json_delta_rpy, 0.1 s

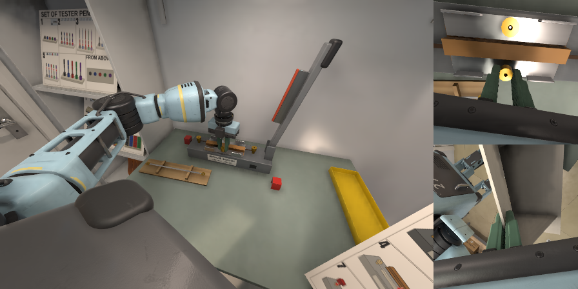R 353 -311 281, -41 28 -87, 72 -49 -50, 3. L 567 311 89, 1 -1 -100, 20 -98 1, 19. Base. Head 37 39. Camera 174 51 484, 62 46 -63, 60 -80 0

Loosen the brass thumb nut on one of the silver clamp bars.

{"right": {"grip": 0.00}, "left": {"rotation": {"roll": 0.0, "pitch": 0.1, "yaw": 11.4}, "grip": 0.00}}
